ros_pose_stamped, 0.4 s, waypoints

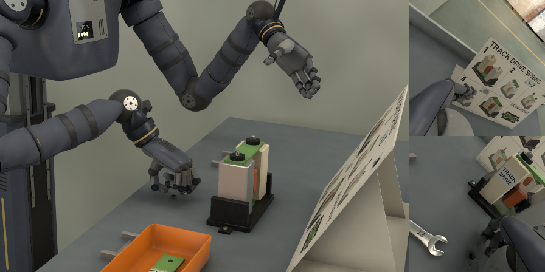R 407 -80 9, 0 0 -100, 94 34 0, 12, tips 17 28 106, 17 66 108, 7 43 74, -10 40 66, -22 39 59. L 577 125 264, 27 -90 -33, -80 -40 44, 96, tips 15 12 123, 21 -106 124, 4 -106 125, -13 -107 122, -28 -104 102. Base. Camera 1103 -1195 585, -46 83 -32, 87 50 3
right_pose: {position: {x: 0.4072, y: -0.0798, z: 0.0093}, orientation: {x: -0.573, y: -0.819, z: 0.002, w: 0.001}}
right_gripper: {position: 0.0116}
right_thumb: {thumb_x: 0.0174, thumb_y: 0.0281, thumb_z: 0.1061}
right_index: {index_x: 0.0173, index_y: 0.0660, index_z: 0.1078}
right_middle: {middle_x: 0.0065, middle_y: 0.0432, middle_z: 0.0743}
right_ring: {ring_x: -0.0097, ring_y: 0.0402, ring_z: 0.0660}
right_little: {little_x: -0.0217, little_y: 0.0393, little_z: 0.0594}
left_pose: {position: {x: 0.5771, y: 0.1250, z: 0.2641}, orientation: {x: 0.751, y: -0.316, z: 0.369, w: 0.447}}
left_gripper: {position: 0.0960}
left_thumb: {thumb_x: 0.0150, thumb_y: 0.0120, thumb_z: 0.1231}
left_index: {index_x: 0.0211, index_y: -0.1056, index_z: 0.1242}
left_middle: {middle_x: 0.0040, middle_y: -0.1062, middle_z: 0.1253}
left_ring: {ring_x: -0.0126, ring_y: -0.1069, ring_z: 0.1215}
left_little: {little_x: -0.0282, little_y: -0.1044, little_z: 0.1022}
base: {forward: 0.0000, left: 0.0000, turn_left: 0.000}

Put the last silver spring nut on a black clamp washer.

right_pose: {position: {x: 0.4064, y: -0.0779, z: -0.0050}, orientation: {x: -0.570, y: -0.822, z: -0.002, w: 0.000}}
right_thumb: {thumb_x: 0.0175, thumb_y: 0.0283, thumb_z: 0.1062}
right_index: {index_x: 0.0170, index_y: 0.0660, index_z: 0.1077}
right_middle: {middle_x: 0.0065, middle_y: 0.0432, middle_z: 0.0744}
right_ring: {ring_x: -0.0097, ring_y: 0.0400, ring_z: 0.0654}
right_little: {little_x: -0.0216, little_y: 0.0393, little_z: 0.0594}
left_pose: {position: {x: 0.5770, y: 0.1248, z: 0.2646}, orientation: {x: 0.751, y: -0.316, z: 0.369, w: 0.447}}
